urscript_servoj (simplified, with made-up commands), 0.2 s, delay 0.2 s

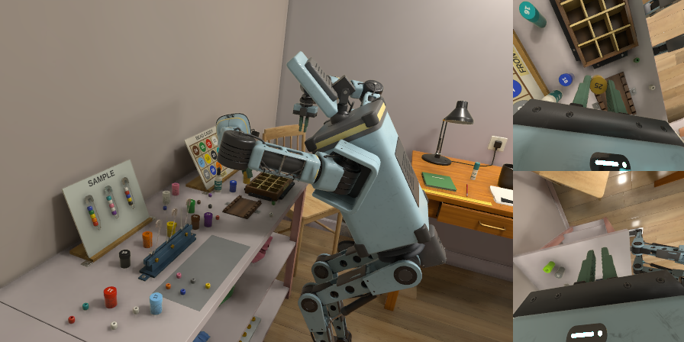R joints 39 113 7 121 115 -88 122, 380 -424 182, 0 -1 -100, -100 2 0, 13. L joints 139 34 -99 107 -64 76 -56, 457 81 108, -17 -26 -95, -83 56 0, 28. Torso joints 296. Base. Camera -43 1348 677, 32 -87 -38, -92 -37 8
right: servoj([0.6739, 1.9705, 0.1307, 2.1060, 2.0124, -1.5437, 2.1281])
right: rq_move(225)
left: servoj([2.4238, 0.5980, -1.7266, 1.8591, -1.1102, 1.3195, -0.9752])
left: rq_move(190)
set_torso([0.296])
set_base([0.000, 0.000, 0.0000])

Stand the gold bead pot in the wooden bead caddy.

right: servoj([0.6871, 1.9735, 0.1348, 2.1016, 2.0220, -1.5534, 2.1252])
left: servoj([2.3957, 0.2627, -1.6579, 1.7220, -1.0604, 1.4011, -1.2603])
left: rq_move(205)
set_torso([0.291])
